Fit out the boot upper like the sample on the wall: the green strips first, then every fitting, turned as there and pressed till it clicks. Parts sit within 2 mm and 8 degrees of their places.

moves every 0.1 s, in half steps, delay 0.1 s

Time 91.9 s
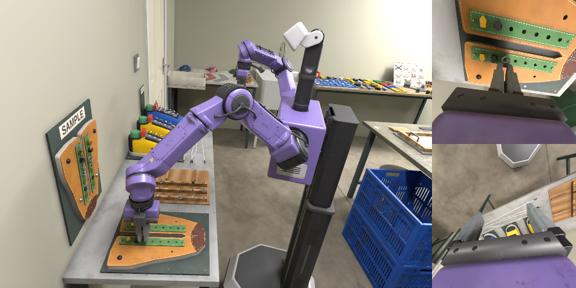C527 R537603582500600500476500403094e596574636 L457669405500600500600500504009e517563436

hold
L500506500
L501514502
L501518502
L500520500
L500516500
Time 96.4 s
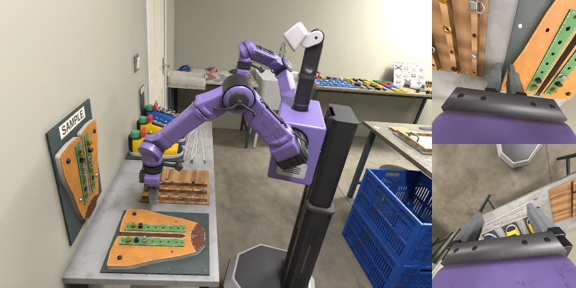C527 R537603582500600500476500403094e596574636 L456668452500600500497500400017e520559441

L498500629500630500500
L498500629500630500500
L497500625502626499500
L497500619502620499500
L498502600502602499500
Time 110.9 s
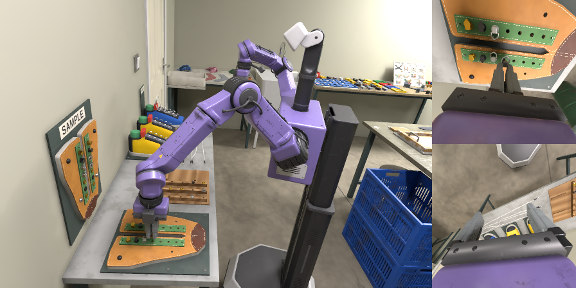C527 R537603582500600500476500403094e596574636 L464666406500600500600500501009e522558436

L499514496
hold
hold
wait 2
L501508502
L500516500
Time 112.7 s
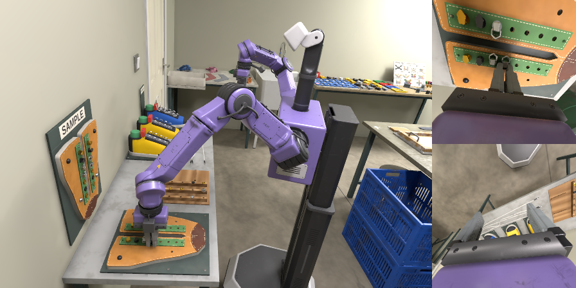C527 R537603582500600500476500403094e596574636 L463674405500600500600500504009e518562435

L500522500
L500532500
L500534500
L500530500
L500514500
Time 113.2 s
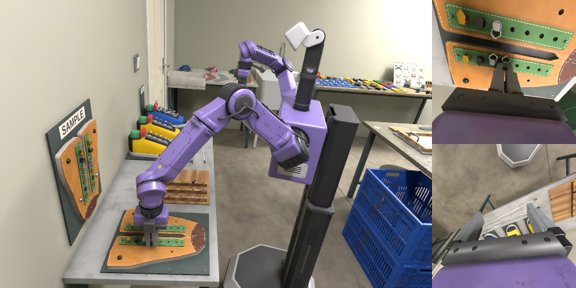C527 R538602583500600500476500403094e596574636 L463674405499600500600501504009e518563434

L502500499
L502496499
hold
hold
hold
hold
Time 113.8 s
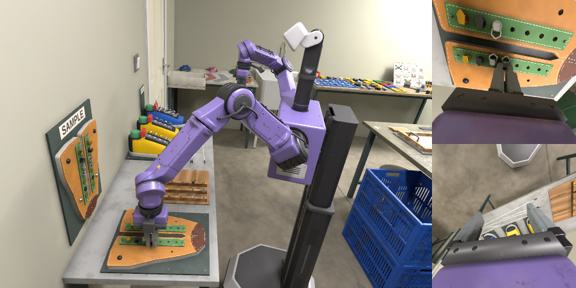C527 R537603582500600500476500403094e596574636 L463674405500600500600500504009e518562435

L500496500500500500510
L501496502500500500504
hold
hold
L500500500
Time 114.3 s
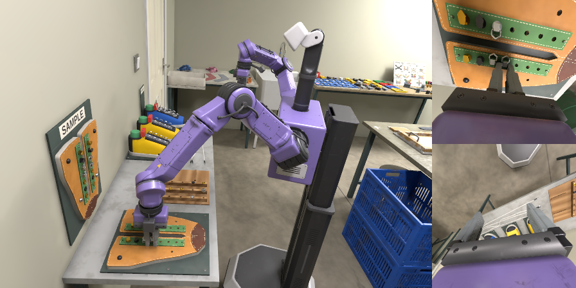C527 R537602582500600500476500403094e596574636 L463673405500600500600500504013e518562435

L500494500
L500486500
L503474503500504500500
L507466511500514500504
L518470535500542500500
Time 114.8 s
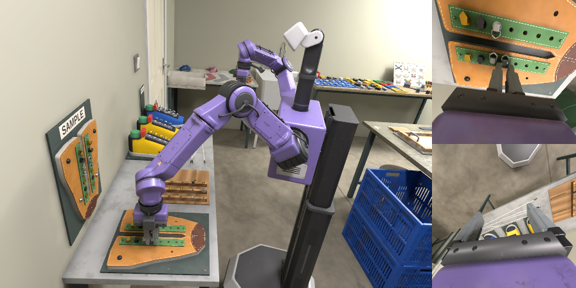C527 R537603582500600500476500403094e596574636 L464671406500600500600500503013e519561435

L529482563500572500500e538464502
L541492588500600500500e544462501
L547498603500616500500e547462498
L553498610500626500500e545466498
L554500614500630500500e543470497
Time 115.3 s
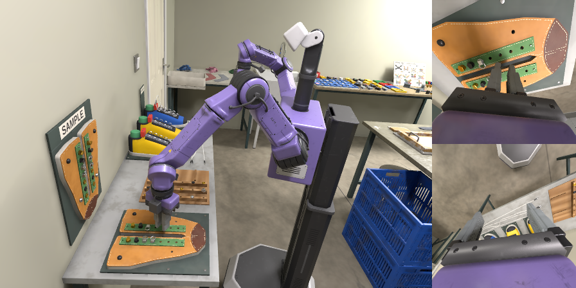C527 R537603582500600500476500403094e596574636 L470668420500600500585500447017e527554436

L554500614500630500500e538476494
L554500614500630500500
L554498614499630498500
L554498614499630498500
L556500613501630498500
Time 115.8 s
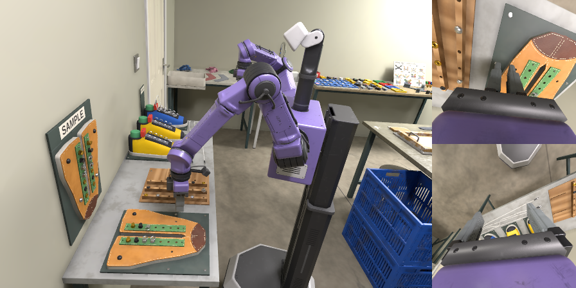C527 R537602582500600500476500403094e596574636 L481668444499600499507500400017e535549436

L554500614502630499500
L553500612502630499500e498504486
L553500612502628499500e491508488
L552500608500626500500e483512492
L551500604500620500500
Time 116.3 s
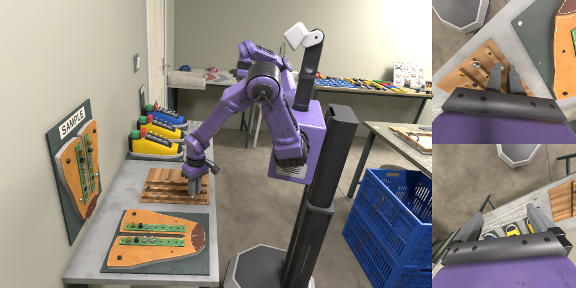C527 R537602582500600500476500403094e596574636 L492668467500600500424500435017e536548435

L542502588500602500500
L533504570502580499500
L523508546502550499500
L513512525502528499500
L505514511
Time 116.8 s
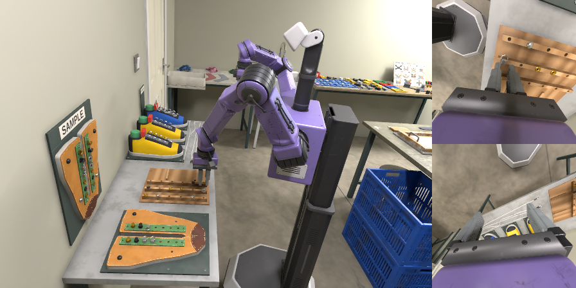C527 R537603582500600500476500403094e596574636 L500669483500600500400500492017e531551436

L501512504
L500508500
hold
hold
hold
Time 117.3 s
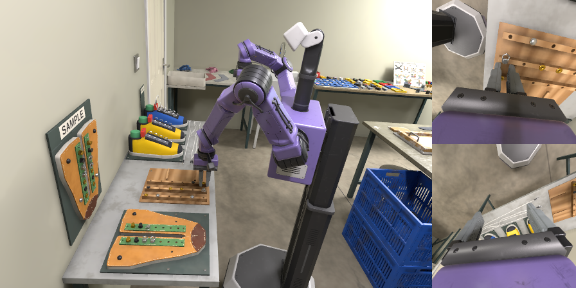C527 R537603582500600500476500403094e596574636 L500670484500600500400500495017e529551438

L500506500
L498512501
L498518501
L500520500
L500516500
L500512500
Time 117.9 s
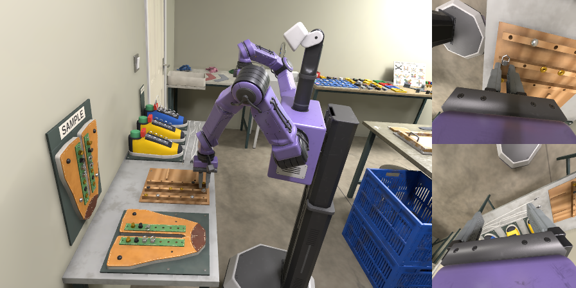C527 R537603582500600500476500403094e596574636 L500673484500600500400500495017e528552439

L500508500
hold
hold
hold
L500500500500502500483
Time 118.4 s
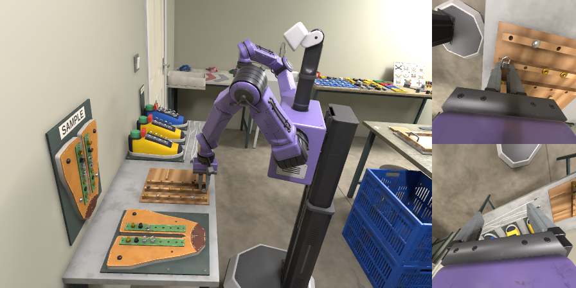C527 R537603582500600500476500403094e596574636 L500675484500600500400500495017e527553440

hold
hold
hold
L500496500
L502490499
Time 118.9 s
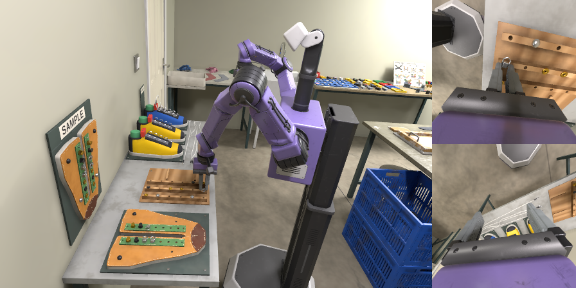C527 R537603582500600500476500403094e596574636 L500675484500600500400500496014e527553440

L502480499
L500466500
L494458491
L485456475
L468466451
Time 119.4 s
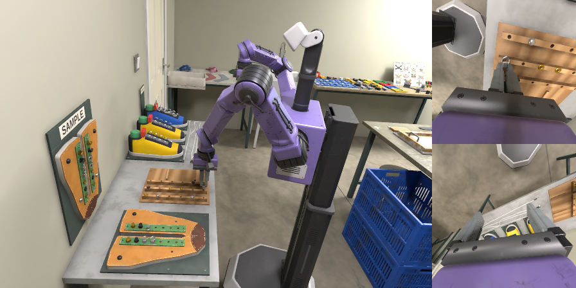C527 R537603582500600500476500403094e596574636 L500669483500600500400500496009e530551437

L448480421e513518426
L433492398e509530419
L426498385e507536419
L423500382e508536430
L423500382e506538436
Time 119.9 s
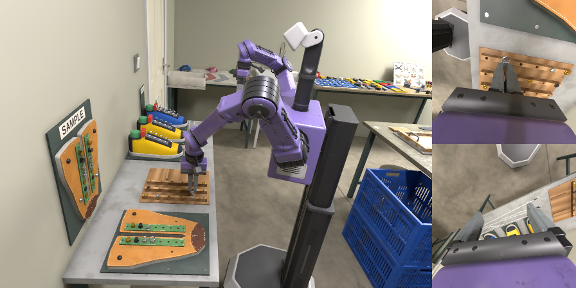C527 R537603582500600500476500403094e596574636 L488665466500600501400500496009e533555422

L423500382e505540443
L422500380e502540448
L423502382e498542455
L423502384e494542462
L433502396e490538472
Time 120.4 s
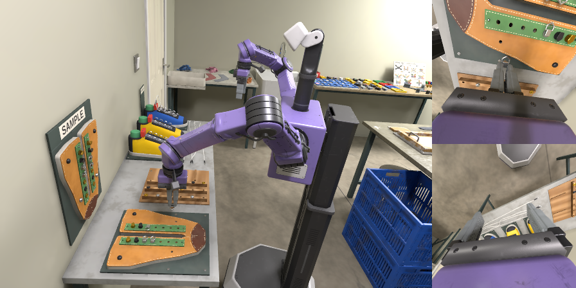C527 R537602582500600500476500403094e596574636 L472665442500600501400500496009e534563410

L444502414e490532480
L460506438e488526487
L476510463
L487514483
L494514493
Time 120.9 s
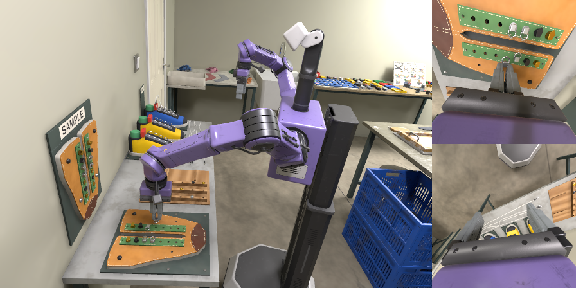C527 R537602582500600500476500403094e596574636 L463667427500600500400500496009e533570405

L498510499
L500506500
hold
hold
hold
L500508500
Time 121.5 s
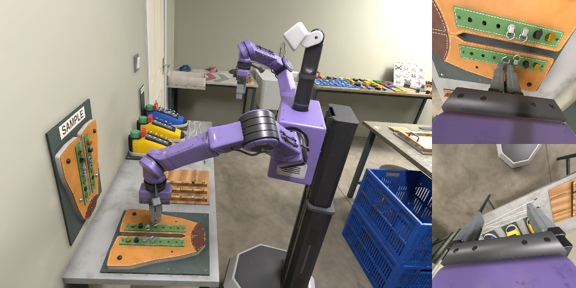C527 R537603582500600500476500403094e596574636 L463669427500600500400500496009e532571405

L500516500
L500520500
L499520498
L500516500
L500514500
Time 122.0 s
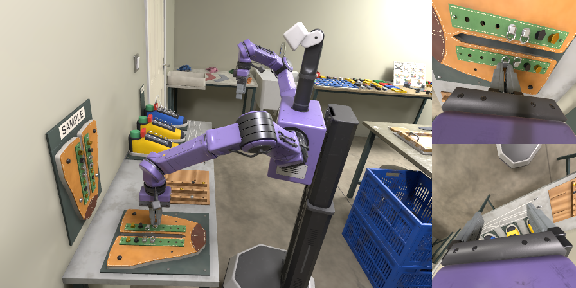C527 R537603582500600500476500403094e596574636 L462672426500600500400500496009e531572405

L500510500
L500510500
hold
hold
hold
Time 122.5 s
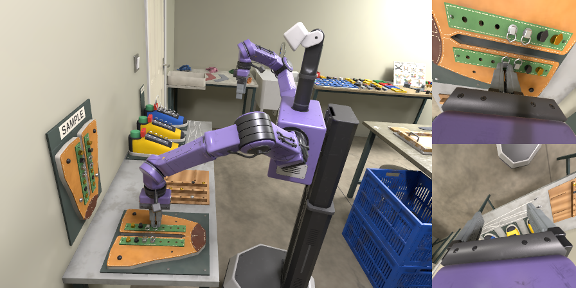C527 R537602582500600500476500403094e596574636 L462674426500600500400500496009e530573405

L500508500
L500514500
L500522500
L500530500
L500532500
L500528500
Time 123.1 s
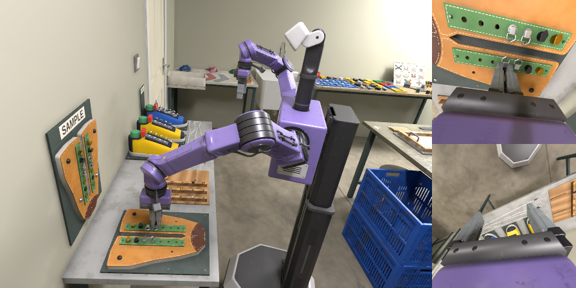C527 R538602582500600500476500403094e596574636 L462674426499600499400499496009e529573406

L502514499
L502500499
L502496499
hold
hold
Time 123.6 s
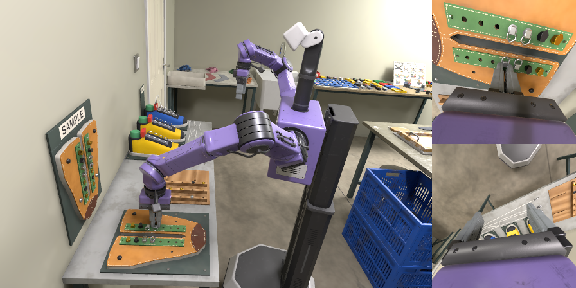C527 R537603582500600500476500403094e596574636 L462674426500600500400500496009e529572406

hold
hold
L501496502500500500510
L501496502500500500504
hold
L500500500
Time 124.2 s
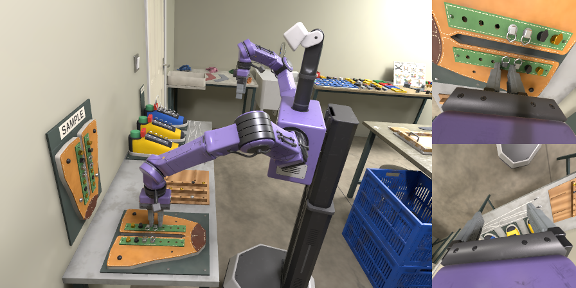C527 R537602582500600500476500403094e596574636 L463674427500600500400500496013e530572405

hold
L500494500
L500486500
L499472504500496500500
L495466512500488500511e506486507
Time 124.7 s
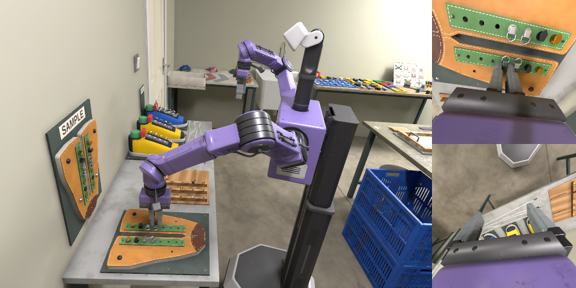C527 R537603582500600500476500403094e596574636 L462673427500600500400500496013e530572405

L484470533500462500500e487478530
L473482559500432500500e467472561
L463492585500404500500e446468593
L455498601500388500500e439470612
L451500611500378500500e440478622
